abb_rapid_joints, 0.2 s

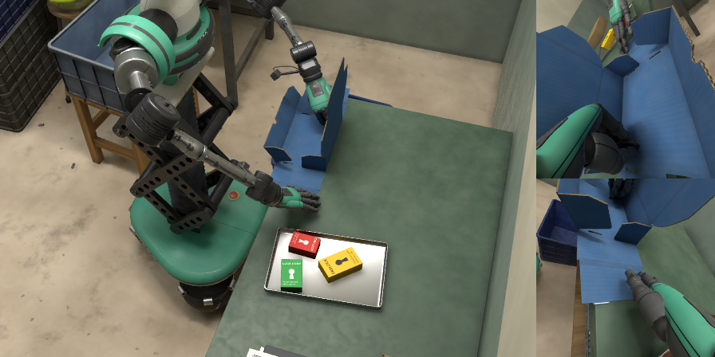R joints -64 129 25 93 151 -23 -69, 468 -284 847, -6 -9 -99, 52 84 -11, 32, tips 55 104 74, 26 145 95, 3 157 98, -18 145 97, -39 120 89. L joints 27 40 -46 116 33 -62 -8, 456 82 876, 25 15 -96, -56 83 -2, 0, tips 16 -38 124, 22 -50 126, 2 -48 124, -12 -47 121, -27 -47 109. Torso joints 312. Base. Camera 920 -1360 2409, -27 58 -77, 92 39 -3
T_ROB_R: MoveAbsJ [-64.1,128.9,25.0,93.2,150.5,-22.7,-69.4], vmax, fine, tool0;
T_ROB_R: g_MoveTo 31.8;
T_ROB_R: Set_thumb [55.3,103.9,74.0];
T_ROB_R: Set_index [26.5,144.7,95.4];
T_ROB_R: Set_middle [2.7,156.6,97.6];
T_ROB_R: Set_ring [-17.8,145.3,97.4];
T_ROB_R: Set_little [-39.1,120.1,88.8];
T_ROB_L: MoveAbsJ [27.2,39.5,-45.5,115.9,32.5,-61.5,-7.5], vmax, fine, tool0;
T_ROB_L: g_MoveTo 0.0;
T_ROB_L: Set_thumb [15.6,-37.8,124.2];
T_ROB_L: Set_index [21.9,-49.9,125.5];
T_ROB_L: Set_middle [2.1,-48.4,124.3];
T_ROB_L: Set_ring [-12.0,-47.2,120.5];
T_ROB_L: Set_little [-26.8,-47.2,108.8];
Set_torso [312.4];
Set_base [0.0,0.0,0.0];

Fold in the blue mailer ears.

T_ROB_R: MoveAbsJ [-60.1,127.0,21.2,98.0,146.8,-21.6,-66.6], vmax, fine, tool0;
T_ROB_R: g_MoveTo 29.4;
T_ROB_R: Set_thumb [56.0,104.4,74.0];
T_ROB_R: Set_index [26.5,142.6,97.5];
T_ROB_R: Set_middle [5.7,152.6,102.6];
T_ROB_R: Set_little [-39.5,122.9,84.9];
T_ROB_L: MoveAbsJ [27.3,39.6,-45.4,115.9,32.7,-61.6,-7.5], vmax, fine, tool0;
T_ROB_L: Set_thumb [20.5,-75.2,104.1];
T_ROB_L: Set_index [17.6,-26.0,113.6];
T_ROB_L: Set_middle [5.0,-41.0,119.9];
T_ROB_L: Set_ring [-11.7,-45.0,119.5];
T_ROB_L: Set_little [-26.4,-47.5,108.2];
Set_torso [310.6];
